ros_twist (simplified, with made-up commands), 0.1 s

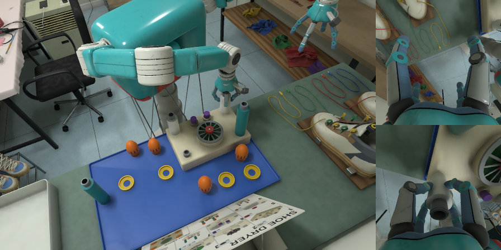R 363 44 939, 0 1 -100, -75 -66 -1, 32, tips 0 -22 122, 24 0 122, 0 24 122, -22 0 122. L 521 298 1145, 0 0 -100, 0 -100 0, 126, tips 0 73 123, 73 0 123, 0 -73 123, -73 0 123. Base. Camera 761 -469 1631, -48 37 -80, 70 71 -9

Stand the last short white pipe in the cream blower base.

right_twist: {linear: {x: -0.002, y: -0.003, z: -0.043}, angular: {x: 0.00, y: 0.00, z: 0.00}}
right_gripper: {position: 0.017}
right_thumb: {thumb_x: 0.000, thumb_y: 0.000, thumb_z: 0.000}
right_index: {index_x: 0.000, index_y: 0.000, index_z: 0.000}
right_middle: {middle_x: 0.010, middle_y: 0.000, middle_z: 0.000}
right_ring: {ring_x: 0.000, ring_y: 0.000, ring_z: 0.000}
left_twist: {linear: {x: 0.000, y: 0.000, z: 0.000}, angular: {x: 0.00, y: 0.00, z: 0.00}}
left_gripper: {position: 0.126}
left_thumb: {thumb_x: 0.000, thumb_y: 0.000, thumb_z: 0.000}
left_index: {index_x: 0.000, index_y: 0.000, index_z: 0.000}
left_middle: {middle_x: 0.000, middle_y: 0.000, middle_z: 0.000}
left_ring: {ring_x: 0.000, ring_y: 0.000, ring_z: 0.000}
cmd_vel: {linear: {x: 0.000, y: 0.000}, angular: {z: 0.00}}
